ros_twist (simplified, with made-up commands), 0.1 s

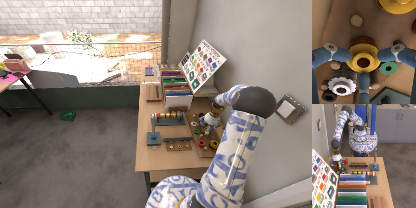R 501 -217 48, 0 1 -100, 1 100 1, 44, tips 0 -30 132, 26 15 132, -25 15 132. Base. Camera 23 146 735, 73 -4 -68, -5 -100 0

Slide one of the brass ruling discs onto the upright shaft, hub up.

twist: {linear: {x: 0.001, y: -0.001, z: -0.008}, angular: {x: 0.00, y: 0.00, z: 0.00}}
gripper: {position: 0.043}
thumb: {thumb_x: 0.000, thumb_y: 0.000, thumb_z: 0.000}
index: {index_x: 0.000, index_y: 0.000, index_z: 0.000}
middle: {middle_x: 0.000, middle_y: 0.000, middle_z: 0.000}
cmd_vel: {linear: {x: 0.000, y: 0.000}, angular: {z: 0.00}}
